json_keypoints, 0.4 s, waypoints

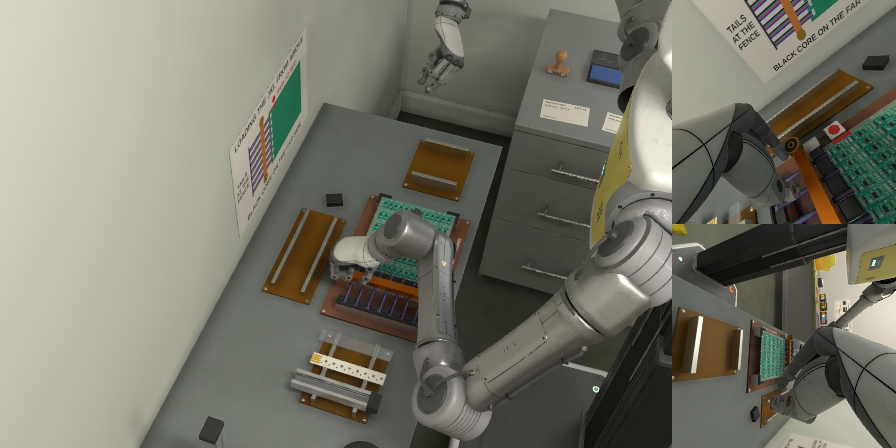R 512 -426 212, 48 43 -76, -67 74 -1, 3, tips 16 37 135, 17 65 136, 7 47 80, -11 43 71. L 553 52 69, 0 0 -100, -100 6 0, 17, tips 14 -26 134, 16 -72 135, 7 -47 80, -11 -44 71. Base. Camera 318 1043 1465, 17 -62 -77, -96 -28 1
{"right": {"points": [454.5, -476.9, 303.5, 519.9, -434.1, 211.8, 504.6, -417.0, 211.7], "thumb": [16.2, 36.8, 134.7], "index": [17.3, 64.6, 135.8], "middle": [6.5, 47.4, 79.9], "ring": [-10.7, 43.3, 70.9]}, "left": {"points": [552.9, 52.1, 189.1, 534.2, 53.4, 69.1, 571.3, 51.3, 69.1], "thumb": [14.5, -25.8, 134.1], "index": [16.2, -71.8, 134.9], "middle": [7.0, -46.6, 80.2], "ring": [-10.7, -43.8, 71.0]}, "base": [0.0, 0.0, 0.000]}

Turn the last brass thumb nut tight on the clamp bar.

{"right": {"points": [455.3, -477.3, 302.9, 520.8, -434.5, 211.1, 505.3, -417.4, 211.0], "thumb": [16.1, 37.0, 134.7], "index": [16.8, 64.6, 136.0], "middle": [6.5, 47.3, 79.4], "ring": [-10.7, 43.3, 70.3]}, "left": {"points": [566.2, 25.6, 189.6, 546.4, 24.4, 69.6, 586.6, 27.5, 69.7], "thumb": [14.3, -25.8, 134.1], "index": [16.2, -77.8, 135.9], "middle": [6.8, -46.7, 79.6], "ring": [-10.7, -43.6, 70.8]}, "base": [0.1, -0.1, 0.000]}
